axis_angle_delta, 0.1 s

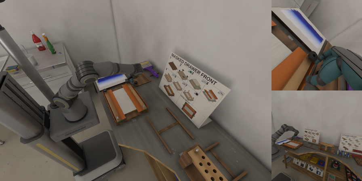R 496 65 65, 0 0 -100, 3 100 0, 24, tips 12 14 104, 12 65 105, 6 37 62. Base. Camera 233 -615 703, 28 65 -71, 89 -45 -5

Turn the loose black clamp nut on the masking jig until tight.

position: -2.9 -0.6 -0.1; rotation: -0.80 -0.43 0.42 0.1; thumb: 0.0 0.0 0.0; index: 0.0 0.0 0.0; middle: 0.0 0.0 0.0
base: 0.0 0.0 0.0
